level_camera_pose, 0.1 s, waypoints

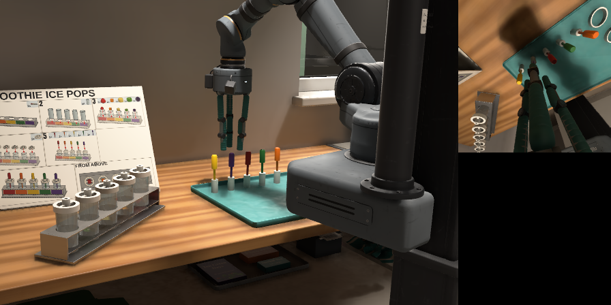R 11 316 1447, 0 100 -1, 78 1 63, 34. Base. Camera 445, 0 23 97, 100 -2 0
R503579612500600499578501563034 B500500500

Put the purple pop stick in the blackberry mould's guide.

R503582612500600499577501564034
